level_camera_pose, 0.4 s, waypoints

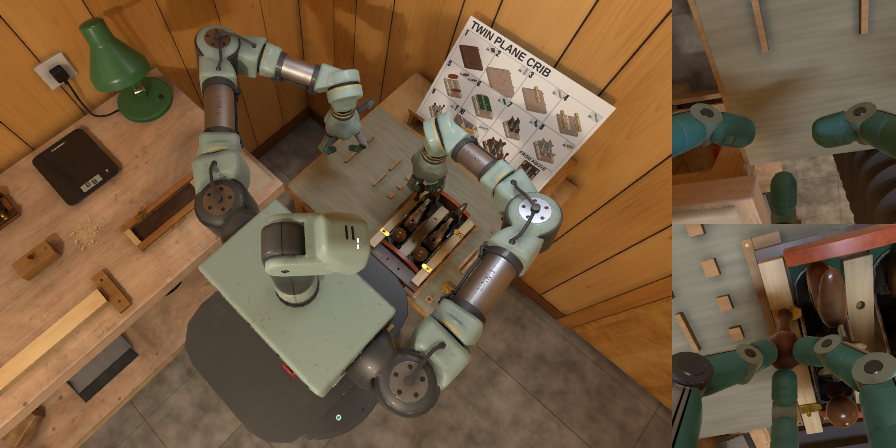R 231 1022 544, 0 100 0, 4 0 -100, 14, tips 0 -14 147, 14 8 147, -13 8 147. L 16 1003 654, 0 100 0, 91 0 -41, 40, tips 0 28 133, 24 -14 132, -24 -14 133. Base. Camera 1153, 0 92 39, 100 0 0
R558755386500600500504500400014t500500500i500500500m500500500 L504751414500600500591500459040t500500500i500500500m500500500 B500500500

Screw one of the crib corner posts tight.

R558757386500600499421499438011t500499500i497499499m500497500 Lm501501500
